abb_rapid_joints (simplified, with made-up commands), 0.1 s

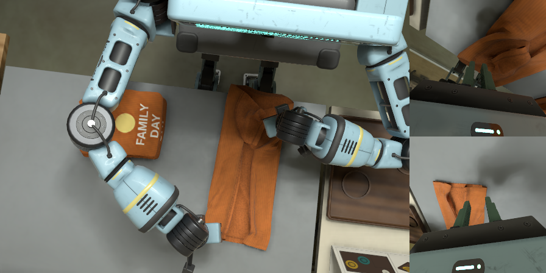R joints 128 18 -106 75 -75 68 43, 609 -59 905, 8 20 -98, 18 -97 -19, 34. L joints 100 35 -80 137 -86 97 126, 269 114 874, -27 -1 -96, 41 -91 -11, 15. Torso joints 383. Base. Camera 476 -81 2002, -11 -1 -99, -12 99 0
T_ROB_R: MoveAbsJ [127.6,18.4,-105.6,74.8,-75.0,67.8,43.4], v10, fine, tool0;
T_ROB_R: g_MoveTo 33.8;
T_ROB_L: MoveAbsJ [99.9,35.2,-80.0,136.6,-85.8,97.1,126.2], v10, fine, tool0;
T_ROB_L: g_MoveTo 15.0;
Set_torso [382.8];
Set_base [0.0,0.0,0.0];

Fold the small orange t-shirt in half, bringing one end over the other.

T_ROB_L: MoveAbsJ [101.6,34.6,-78.8,135.4,-84.8,98.0,128.3], v150, fine, tool0;
T_ROB_L: g_MoveTo 18.0;
Set_base [0.1,0.0,0.0];
